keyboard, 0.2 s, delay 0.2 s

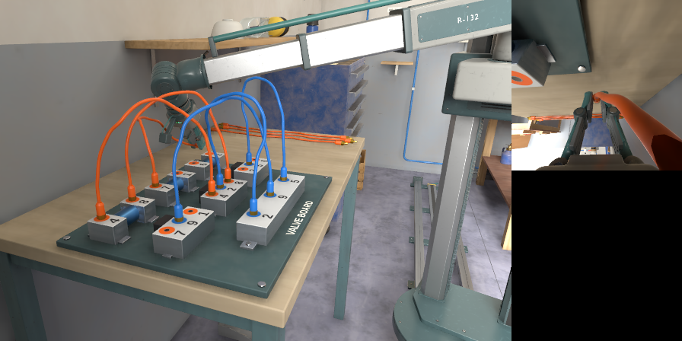R -167 302 1069, 22 83 51, -92 0 40, 12. Base. Camera 355, 0 34 94, 100 0 0

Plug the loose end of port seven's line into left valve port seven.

> a13 r22 s41 e2 x12
